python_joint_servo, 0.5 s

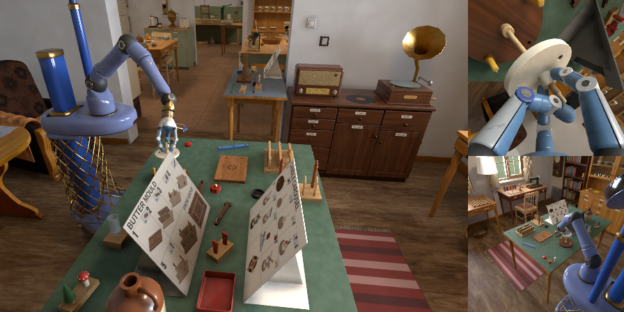R joints 17 44 -7 98 -73 36 117, 539 -360 164, 11 -71 -69, 19 -67 72, 26, tips 0 29 102, 16 6 149, -16 4 149. Torso joints 575. Base. Camera 943 -1521 801, -7 87 -49, 100 9 1
arm.servo_j([0.288, 0.772, -0.124, 1.713, -1.277, 0.626, 2.049])
arm.gripper.move(0.026)
arm.move_thumb(0.000, 0.029, 0.102)
arm.move_index(0.016, 0.006, 0.149)
arm.move_middle(-0.016, 0.004, 0.149)
torso.move(0.575)
base.move(0.000, 0.000, 0.000)

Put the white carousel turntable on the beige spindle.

arm.servo_j([0.249, 0.957, -0.179, 1.677, -1.420, 0.558, 2.284])
arm.gripper.move(0.011)
arm.move_index(0.003, 0.003, 0.144)
arm.move_middle(-0.004, 0.003, 0.144)
